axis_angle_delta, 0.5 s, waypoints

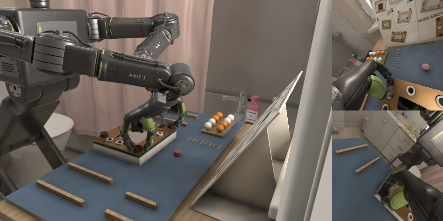R 494 -97 68, -1 0 -100, -98 -21 1, 28, tips 15 25 124, 24 69 125, 6 68 126, -9 40 66, -21 39 60. L 491 92 69, 0 0 -100, -73 -68 0, 28, tips 15 -26 124, 24 -68 126, 7 -68 125, -10 -40 66, -21 -39 60. Base. Camera 894 -661 423, -46 82 -34, 87 50 3

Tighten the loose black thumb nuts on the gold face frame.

right position: 0.0 0.0 -0.1; rotation: -0.04 -0.14 0.99 1.1; gripper: 2.0; thumb: 0.0 0.4 0.0; index: 0.0 -0.4 0.0; middle: 0.0 -0.5 0.0; ring: 0.0 0.0 0.0; little: 0.0 0.0 0.0
left position: 0.0 0.0 -0.1; rotation: -0.07 -0.01 1.00 0.9; gripper: 1.9; thumb: 0.0 -0.4 0.0; index: -0.1 0.5 0.0; middle: -0.1 0.5 0.0; ring: 0.0 0.0 0.0; little: 0.0 0.0 0.0
base: 0.0 0.0 0.0
